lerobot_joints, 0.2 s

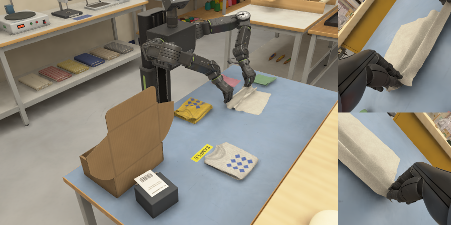R joints 113 32 -128 121 49 -57 99, 496 -83 44, 3 1 -100, 99 13 3, 0, tips 13 34 106, 16 44 106, 3 40 106, -10 38 102, -24 40 92. L joints 106 50 -120 121 52 -46 65, 499 133 45, 3 -1 -100, -91 42 -3, 0, tips 9 -35 105, 19 -40 105, 4 -44 107, -11 -38 102, -24 -40 92. Torso joints 617. Base. Camera 1176 -1332 882, -56 63 -55, 76 64 -4
{"right_j1.pos": 112.7, "right_j2.pos": 32.4, "right_j3.pos": -127.6, "right_j4.pos": 121.3, "right_j5.pos": 48.6, "right_j6.pos": -56.5, "right_j7.pos": 99.2, "right_grip.pos": 0, "right_thumb_x.pos": 12.7, "right_thumb_y.pos": 34.0, "right_thumb_z.pos": 105.6, "right_index_x.pos": 16.1, "right_index_y.pos": 44.1, "right_index_z.pos": 105.9, "right_middle_x.pos": 2.6, "right_middle_y.pos": 40.3, "right_middle_z.pos": 105.6, "right_ring_x.pos": -10.3, "right_ring_y.pos": 38.5, "right_ring_z.pos": 102.4, "right_little_x.pos": -23.5, "right_little_y.pos": 39.8, "right_little_z.pos": 91.9, "left_j1.pos": 105.7, "left_j2.pos": 50.3, "left_j3.pos": -120.0, "left_j4.pos": 121.5, "left_j5.pos": 51.9, "left_j6.pos": -46.3, "left_j7.pos": 64.6, "left_grip.pos": 0, "left_thumb_x.pos": 8.6, "left_thumb_y.pos": -35.0, "left_thumb_z.pos": 105.3, "left_index_x.pos": 19.4, "left_index_y.pos": -40.0, "left_index_z.pos": 104.8, "left_middle_x.pos": 4.3, "left_middle_y.pos": -44.3, "left_middle_z.pos": 107.0, "left_ring_x.pos": -10.6, "left_ring_y.pos": -38.4, "left_ring_z.pos": 102.4, "left_little_x.pos": -23.5, "left_little_y.pos": -40.2, "left_little_z.pos": 91.7, "t1.pos": 616.6, "forward.pos": 0.0, "left.pos": 0.0, "turn_left.pos": 0.0}

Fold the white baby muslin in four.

{"right_j1.pos": 110.5, "right_j2.pos": 32.8, "right_j3.pos": -127.9, "right_j4.pos": 125.8, "right_j5.pos": 45.5, "right_j6.pos": -59.8, "right_j7.pos": 103.0, "right_grip.pos": 0, "right_thumb_x.pos": 14.9, "right_thumb_y.pos": 58.2, "right_thumb_z.pos": 95.4, "right_index_x.pos": 16.6, "right_index_y.pos": 29.2, "right_index_z.pos": 100.6, "right_middle_x.pos": 3.4, "right_middle_y.pos": 35.0, "right_middle_z.pos": 102.4, "right_ring_x.pos": -10.5, "right_ring_y.pos": 38.9, "right_ring_z.pos": 102.4, "right_little_x.pos": -23.4, "right_little_y.pos": 39.8, "right_little_z.pos": 91.9, "left_j1.pos": 103.3, "left_j2.pos": 52.0, "left_j3.pos": -120.4, "left_j4.pos": 126.2, "left_j5.pos": 47.5, "left_j6.pos": -48.7, "left_j7.pos": 68.2, "left_grip.pos": 0, "left_thumb_x.pos": 14.6, "left_thumb_y.pos": -61.1, "left_thumb_z.pos": 95.2, "left_index_x.pos": 16.4, "left_index_y.pos": -27.5, "left_index_z.pos": 99.2, "left_middle_x.pos": 4.0, "left_middle_y.pos": -35.2, "left_middle_z.pos": 103.0, "left_ring_x.pos": -10.6, "left_ring_y.pos": -38.3, "left_ring_z.pos": 102.4, "left_little_x.pos": -23.4, "left_little_y.pos": -40.6, "left_little_z.pos": 91.6, "t1.pos": 616.6, "forward.pos": 0.0, "left.pos": 0.0, "turn_left.pos": 0.0}
